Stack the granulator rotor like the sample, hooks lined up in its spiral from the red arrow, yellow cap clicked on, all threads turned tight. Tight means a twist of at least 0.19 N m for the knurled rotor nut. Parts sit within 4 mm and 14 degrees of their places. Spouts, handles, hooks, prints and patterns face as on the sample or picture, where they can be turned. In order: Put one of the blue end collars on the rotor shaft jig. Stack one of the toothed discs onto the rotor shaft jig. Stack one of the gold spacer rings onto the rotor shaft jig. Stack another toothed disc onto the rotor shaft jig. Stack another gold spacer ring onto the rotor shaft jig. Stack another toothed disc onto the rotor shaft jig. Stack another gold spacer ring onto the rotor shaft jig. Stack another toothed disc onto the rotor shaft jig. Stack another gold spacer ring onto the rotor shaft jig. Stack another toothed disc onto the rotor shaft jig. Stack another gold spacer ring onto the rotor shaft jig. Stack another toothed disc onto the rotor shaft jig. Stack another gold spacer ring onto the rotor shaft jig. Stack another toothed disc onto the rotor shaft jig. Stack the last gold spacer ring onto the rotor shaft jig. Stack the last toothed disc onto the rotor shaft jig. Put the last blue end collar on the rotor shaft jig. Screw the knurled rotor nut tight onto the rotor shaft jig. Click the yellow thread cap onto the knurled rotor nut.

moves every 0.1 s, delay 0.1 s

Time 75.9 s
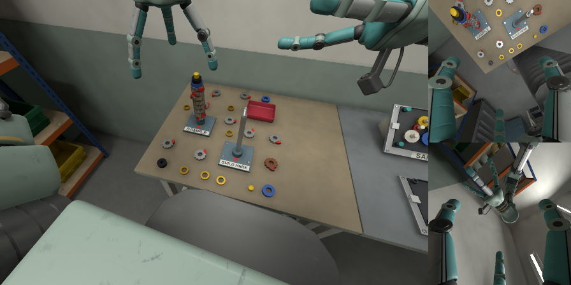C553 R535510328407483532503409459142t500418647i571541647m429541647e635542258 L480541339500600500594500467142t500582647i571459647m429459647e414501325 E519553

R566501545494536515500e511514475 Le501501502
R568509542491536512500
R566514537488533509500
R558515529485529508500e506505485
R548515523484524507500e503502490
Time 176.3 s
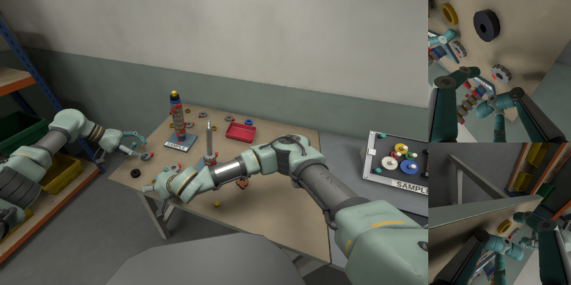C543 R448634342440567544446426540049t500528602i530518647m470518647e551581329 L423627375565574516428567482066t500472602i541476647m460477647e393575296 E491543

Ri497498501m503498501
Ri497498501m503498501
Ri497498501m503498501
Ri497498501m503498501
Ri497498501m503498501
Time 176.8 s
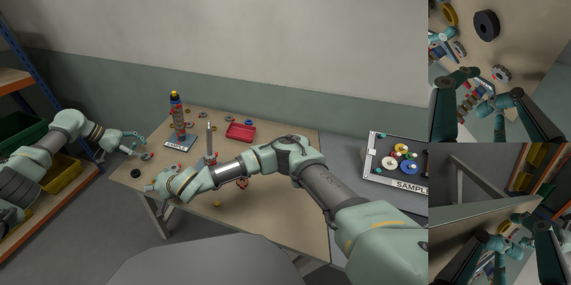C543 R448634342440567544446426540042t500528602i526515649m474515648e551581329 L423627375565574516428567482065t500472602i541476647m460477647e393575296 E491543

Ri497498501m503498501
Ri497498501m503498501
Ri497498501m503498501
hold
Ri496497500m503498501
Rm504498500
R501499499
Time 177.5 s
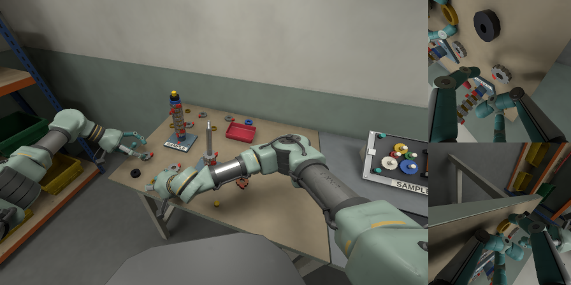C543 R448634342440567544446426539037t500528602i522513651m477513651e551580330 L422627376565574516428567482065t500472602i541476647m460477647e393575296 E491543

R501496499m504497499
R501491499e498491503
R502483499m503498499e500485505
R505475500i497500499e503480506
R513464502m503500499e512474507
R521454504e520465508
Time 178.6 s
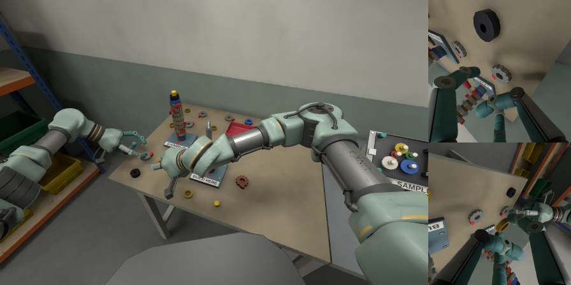C543 R461605344440567544446426540036t500528602i522512651m478512651e566553333 L422627375565574515428567482066t500472602i541476647m460477647e393575296 E491543

R533442508
R536445509
R539446511 L501497499
R545453512
R550459514
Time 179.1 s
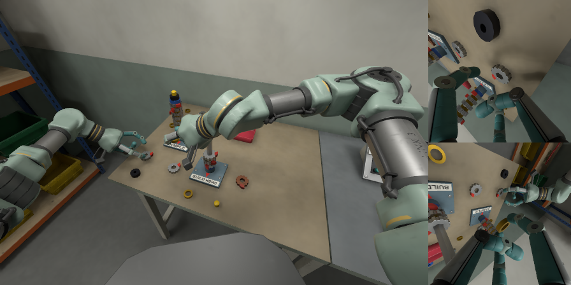C543 R476580349440567544446426540036t500528602i522512651m478512651e584534328 L422627375565574516428567482066t500472602i541476647m460477647e393575296 E491543

R552468515
R549476514
R539487510500501500500
R527494506
R514499502
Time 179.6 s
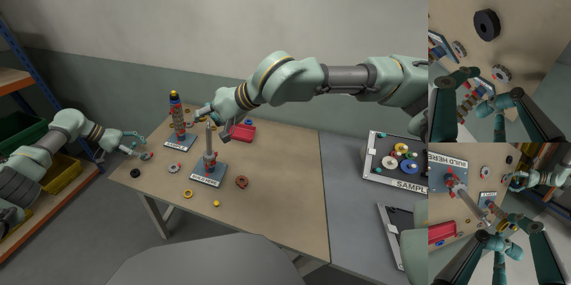C543 R496569355440567544446426540036t500528602i522512651m478512651e602531318 L422627376565574516428567482065t500472602i541476647m460477647e393575296 E491543

R505499501
hold
hold
hold
hold
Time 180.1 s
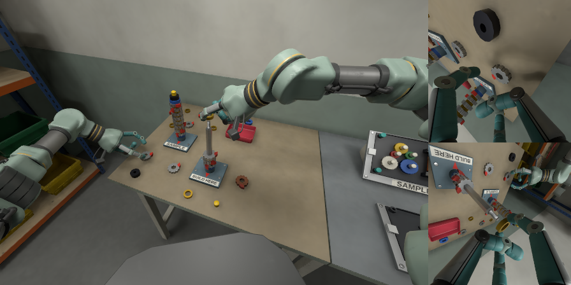C543 R499569356440567544446426540036t500528602i522512651m478512651e603531317 L422627376565574516428567482065t500472602i541476647m460477647e393575296 E491543

hold
R500499498
R499499498
hold
hold
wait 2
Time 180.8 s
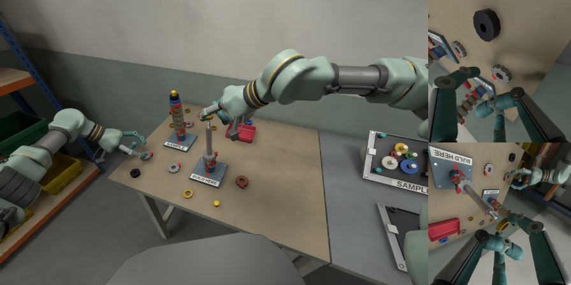C543 R498569356440567544446426540036t500528602i522512651m478512651e603531317 L422627376565574516428567482065t500472602i541476647m460477647e393575296 E491543

R501504498501500500500 L501502498
R502509498502500501500 L501507497
R502516498 L501513497
R501521498 L501516497
R500525498501500500500 L501515498
R500528499 L501511498
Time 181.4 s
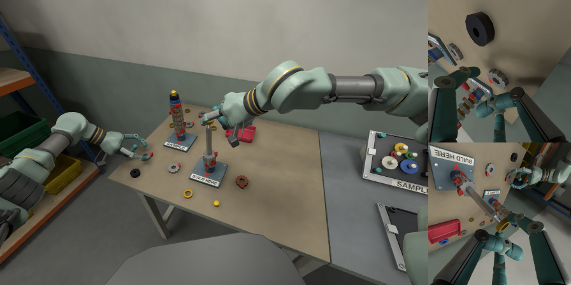C543 R499575356440566545447425539036t500528602i522512651m478512651e604537318 L422632375565574515428567482066t500472602i541476647m460477647e395578297 E491543

R500534499 L500505498
R501541499
R501548498
R501552499
R500548499
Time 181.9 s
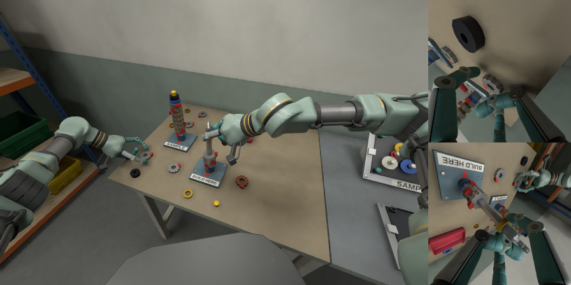C543 R499593356440566546447425538036t500528602i522512651m478512651e604551319 L422634375565574515428567482066t500472602i541476647m460477647e395579297 E491543

R500540499
R500527498
R500517498e499511500 L501498498
R500508498
hold
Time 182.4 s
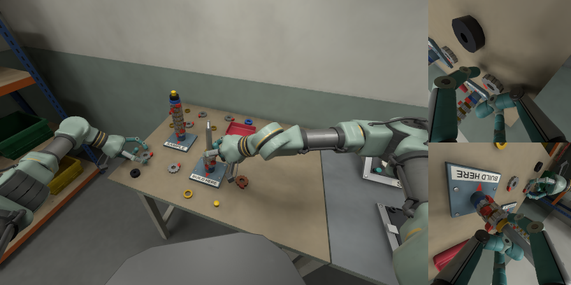C543 R499608356440565546447424538036t500528602i522512651m478512651e603560319 L422634375565574516428567482065t500472602i541476647m460477647e395579297 E491543

R500500499
hold
hold
Ri504502500m496502500
hold
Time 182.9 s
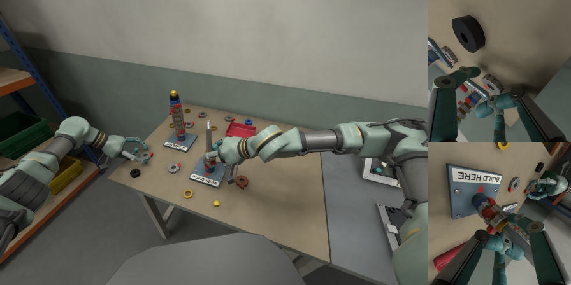C543 R499608356440566546447424538036t500528602i523512651m478512651e603560319 L422634375565574516428567482066t500472602i541476647m460477647e395579297 E491543

Ri503502499m497502499
Ri503502499m497502499
Ri503502499m497502499
Ri503502499m497502499
Ri503502499m497502499
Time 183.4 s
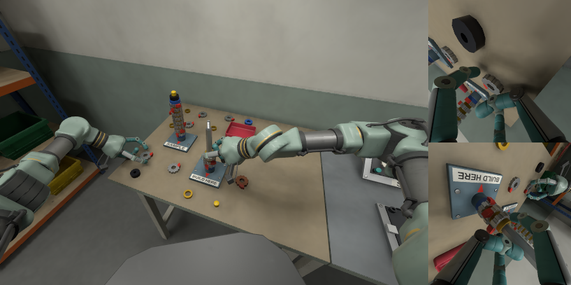C543 R499608356440566546447424538044t500528602i527515650m473515650e603560319 L422634375565574516428567482066t500472602i541476647m460477647e395579297 E491543

Ri503502499m497502499
Ri503502499m497502499
Ri503502499m497502499
Ri502502499m497502499
Ri500501499m498501499
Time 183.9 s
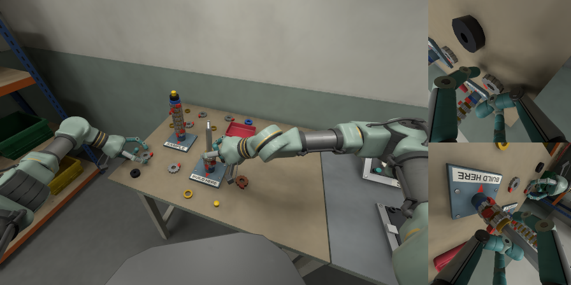C543 R499608356440566546447424538050t500528602i532517648m469518649e603560319 L422634375565574516428567482065t500472602i541476647m460477647e395579297 E491543

Ri499500499m500500499
Rm501500499
hold
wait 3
Li491505501m509505501
Li495503503m505503503
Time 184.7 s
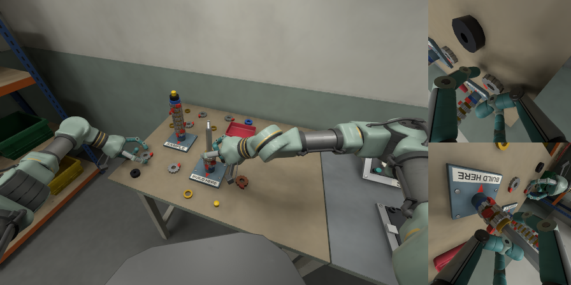C543 R499608356440566546447424538050t500528602i531518647m469518647e603560319 L422634375565574516428567482063t500472602i539477647m461478647e395579297 E491543

Li495503502m505503502
Li494504502m507504502
Li492505500m508505500
Li491505500m509505500
Li491505499m510505499
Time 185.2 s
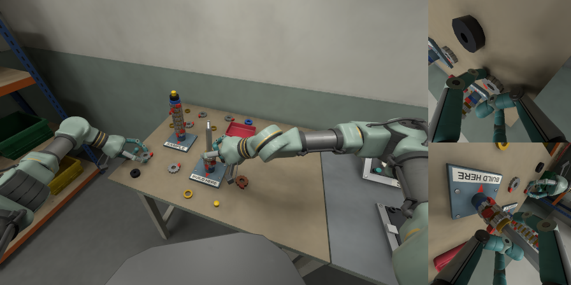C543 R499608356440566546447424538050t500528602i531518647m469518647e603560319 L422634375565574516428567482049t500472602i530483650m470483650e395579297 E491543

Li490505499m510505499
Li489504498
hold
hold
R504495496 L500495498i490503498
R509489493 L501490498
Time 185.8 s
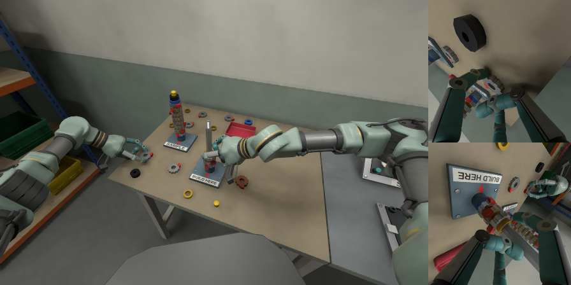C543 R499608356440566546447424538050t500528602i531518647m469518647e603560319 L422634375565574516428567483047t500472602i529485650m471484651e395579297 E491543

R519479487 L503482497500498500500
R528470484 L508475495501495500500
R537464485499500499500 L517467491501491499500
R542463491 L526461487501488499500
R547462497 L534455485500486498500
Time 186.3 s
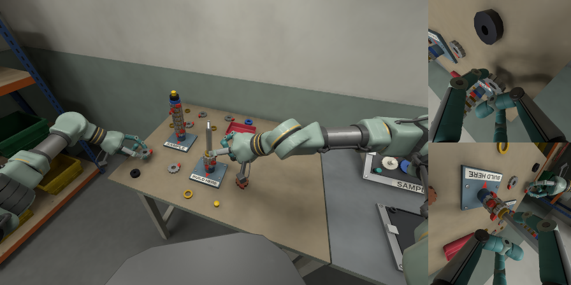C543 R510598351440566546446425539050t500528602i531518647m469518647e615551310 L426625374564574521429567478046t500472602i529486650m471487651e386577289 E491543

R551461501499500499500 L540452483500485498500e476481482
R553460503499500499500 L544449481501485498500
R554459505498500499500 L545449480501484498500
R554459505498499499500 L545448481501485498500
R553459506 L544448482501485498500
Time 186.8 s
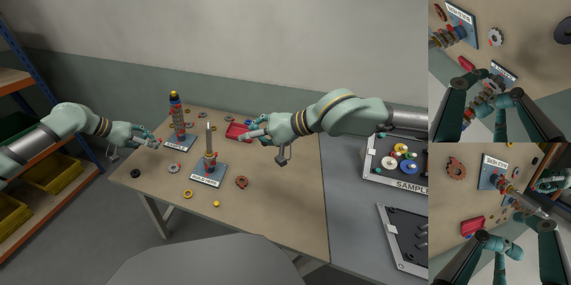C543 R532581352441568544445426540050t500528602i531518647m469518647e630543291 L443605368558573536437568463046t500472602i529486650m471487651e376567284 E491543

R553460506499499498500 L544448482501485498500
R553461506499500498500 L545449483500485498500
R551462505 L547451483500486498500
R548464505499500499500 L549453484500486498500
R539470504499500499500 L552458485501486498500
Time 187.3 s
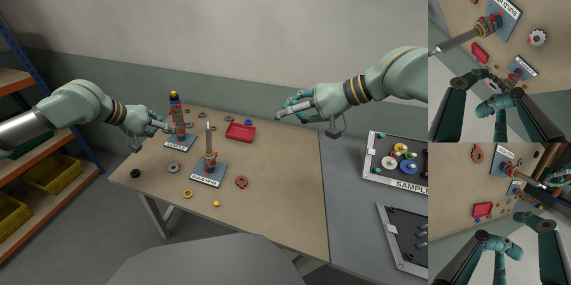C543 R556564355442569543444428541050t500528602i531518647m469518647e636542280 L463583361550571549448570451046t500472602i529486650m471487651e380552290 E491543

R528478503 L556463486501486498500
R515487501 L557472487501487498500
L556479488501488499500
L545488490500490499500
L532495492500493499500
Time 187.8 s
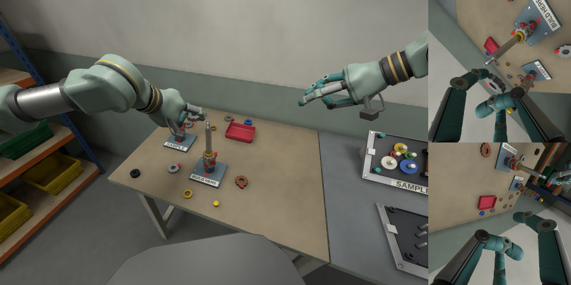C543 R565557357443570542443429541050t500528602i531518647m469518647e637542278 L487570356540570559460572443046t500472602i529486650m471487651e398537303 E491543

L517499495500496499500
hold
hold
hold
hold
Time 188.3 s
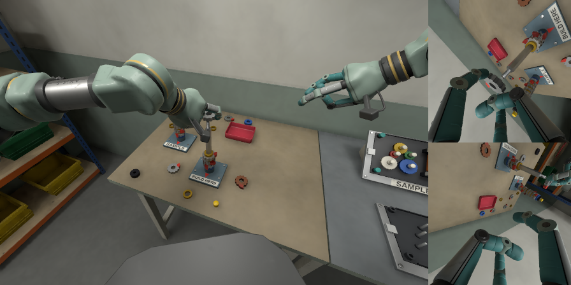C543 R565557357443570542443429541050t500528602i531518647m469518647e637541278 L493569355538570561464572441046t500472602i529486650m471487651e403535306 E491543

hold
hold
hold
L498499499
hold
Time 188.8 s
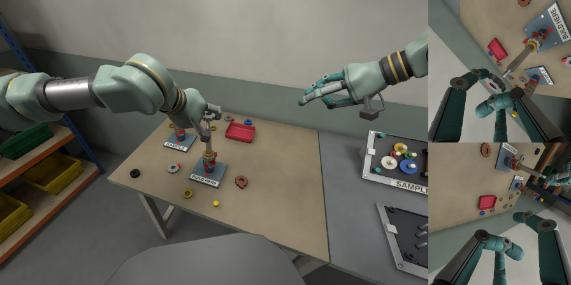C543 R565557357443570542443429541050t500528602i531518647m469518647e637542278 L493569355538570561463572441046t500472602i529486650m471487651e403536306 E491543

hold
hold
L499499498500499500500
hold
L499499497
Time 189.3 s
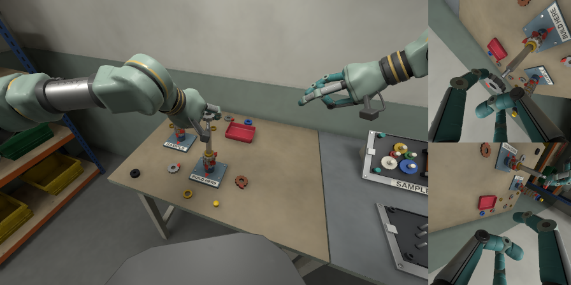C543 R565557357443570542443429541050t500528602i531518647m469518647e637542278 L493570355537570561464572440046t500472602i529486650m471487651e403536306 E491543

L498502496500500501500
L497507495499500502500
L497514495
L498520496
L499524498
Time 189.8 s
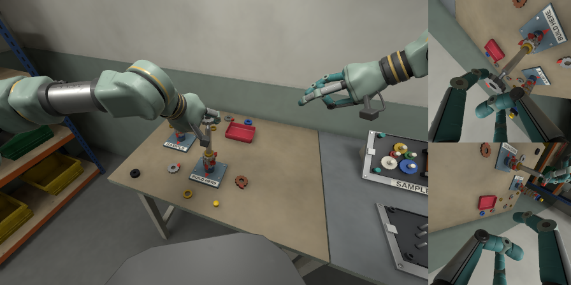C543 R565557357443570542443429541050t500528602i531518647m469518647e637542278 L493574354536571561463570440046t500472602i529486650m471487651e402538306 E491543

L499527499
L499532499
L499538498
L499546498
L499549498
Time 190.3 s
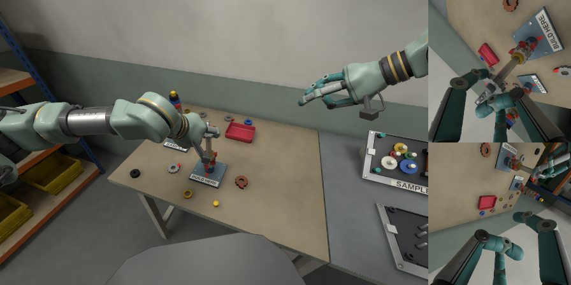C543 R565558357443570542443429541050t500528602i531518647m469518647e637542278 L493590354536571561463570440046t500472602i529486650m470486651e402550307 E491543

L499545498
L499536498
L499524498
L499515498
hold
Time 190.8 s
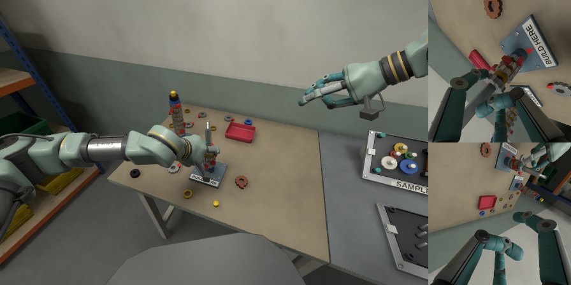C543 R565557357443570542443429541050t500528602i531518647m469518647e637542278 L493606354536571561463570440046t500472602i529486650m470486651e402563306 E491543

hold
hold
hold
hold
Li510494500m489494500
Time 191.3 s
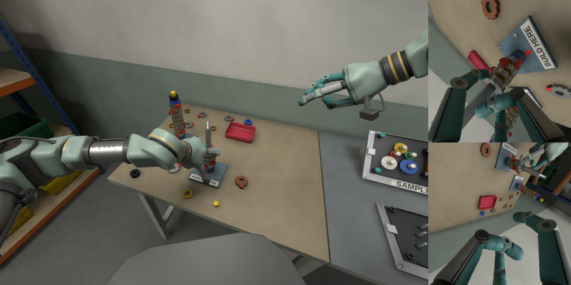C543 R565557357443570542443429541050t500528602i531518647m469518647e637542278 L492606354536571561463570440046t500472602i529486650m470486651e402563306 E491543

Li511494501
Li512493501m488493501
L499499499i507495498m493495498
Li505496498m496495498
Li503496498m497496498
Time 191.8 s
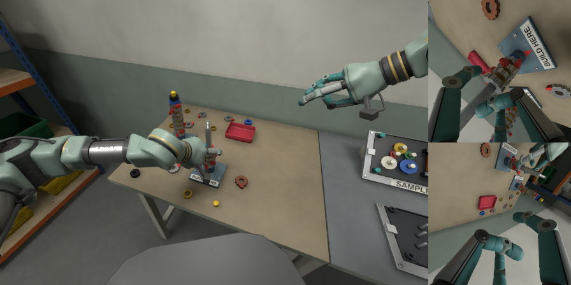C543 R565557357443570542443429541050t500528602i531518647m469518647e637542278 L492606354536571561463570440066t500472602i541478650m458478650e402564306 E491543

Li501498498m500498498
Li499500498
Li498501498m502500498
hold
Lm501500499
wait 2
R496502502500501500500 L497494495
R491507507500502500500 L494488490
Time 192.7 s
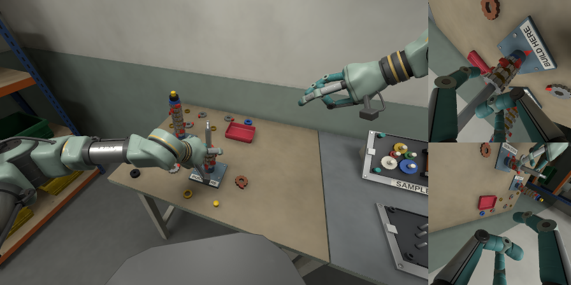C543 R565557357443570542443429541050t500528602i531518647m469518647e637542278 L492606354536571561463570440065t500472602i540477647m459476647e402563306 E491543

R482515515500505500500 L486477482
R474523523500507500500e489494522 L477470476
R466529529500508500500e484496531 L463465476
R463533532501509500500e480498536 L452465480
R461535534501510501500e477501539 L443467484
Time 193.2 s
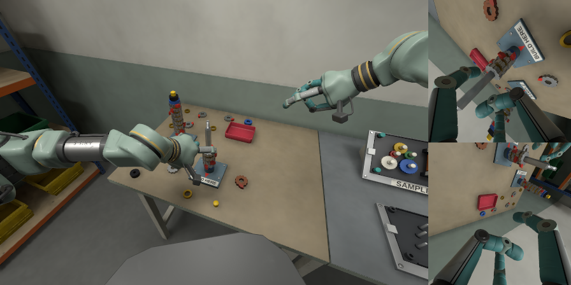C543 R556567366447570547447429547050t500528602i531518647m469518647e631540288 L483596346536571561463571440065t500472602i540477647m459476647e390554299 E491543

R461535535501510501500e474501540 L441469486
R462535535501510501500 L440470487
R462536535501510500500 L439470489
R462536535502510500500 L439471489
R462536535502510501500 L438472490
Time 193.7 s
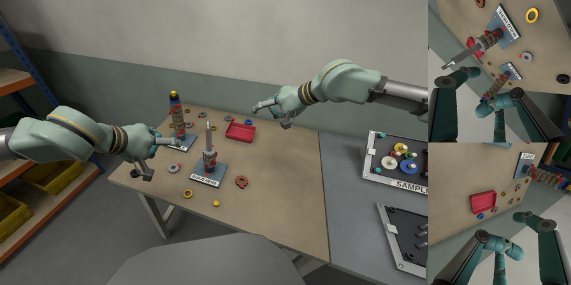C543 R540583382454570555455428553050t500528602i531518647m469518647e619542306 L457582341536571561463571440065t500472602i540477647m459476647e369546276 E491543

R462536535501510501500 L439472490
R462536535501510501500 L438472491
R462536535501510500500 L439472491
R463536535501510500500 L438472491500499499500
R463536535501510500500 L439472491
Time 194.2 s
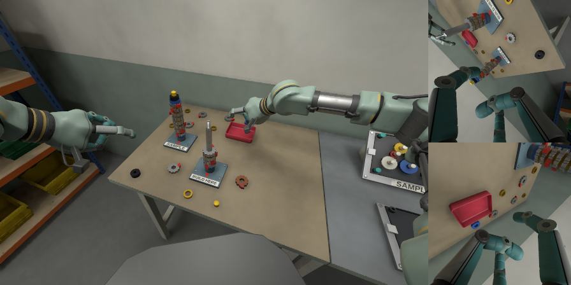C543 R523600398462569562464427558050t500528602i531518647m469518647e600550322 L430571337536571561463571440065t500472602i540477647m459476647e358544251 E491543

R464537535502510501500 L439473491
R464538535502510501500 L442474491
R466538534502510501500e440527519 L447476492
R468536531501510500500e438526515 L460481494
R473534527501509500500e442525510 L473486495
